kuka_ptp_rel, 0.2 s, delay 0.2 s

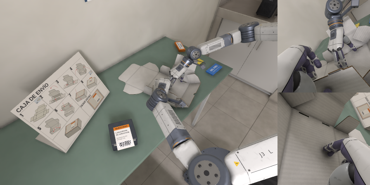R joints 53 40 -80 83 84 -37 -34, 556 -122 15, 5 3 -100, 42 91 5, 96, tips 13 -14 122, 24 106 124, 6 102 126, -10 40 66, -21 39 59. L joints 51 42 -69 86 121 -36 -68, 558 61 125, 12 -45 -88, -22 85 -47, 29, tips 16 -16 107, 16 -77 108, 6 -44 74, -10 -40 66, -21 -39 60. Torso joints 813. Base. Camera 376 631 764, 34 -57 -75, -86 -51 0

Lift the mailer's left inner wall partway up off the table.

R: GRIP(87.4)
R: SET_thumb({thumb_x 0.3, thumb_y -1.0, thumb_z -0.3})
R: SET_middle({middle_x -0.8, middle_y 2.2, middle_z -0.9})
L: PTP_REL {A1 1.39, A2 -3.33, A3 -2.25, A4 -0.68, A5 -3.27, A6 2.43, A7 4.20}
L: GRIP(27.7)
